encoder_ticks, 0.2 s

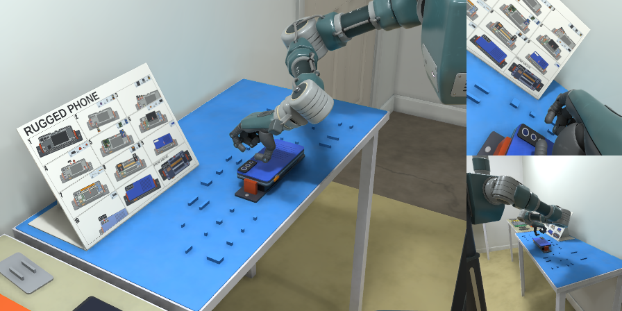R joints 63 23 -93 116 17 -115 114, 477 -22 77, 19 -11 -97, 84 -50 22, 14, tips 17 27 107, 18 68 108, 6 44 74, -10 40 66, -22 39 59. Torso joints 705. Base. Camera 414 1215 799, 7 -86 -50, -100 -6 -3
2761,2311,993,3363,2243,743,3350,14,17,27,107,18,68,108,6,44,74,-10,40,66,-22,39,59,705,0,0,2048

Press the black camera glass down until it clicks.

2761,2311,994,3363,2244,743,3350,13,31,35,108,17,80,113,6,43,82,-10,40,68,-21,39,60,705,0,0,2048
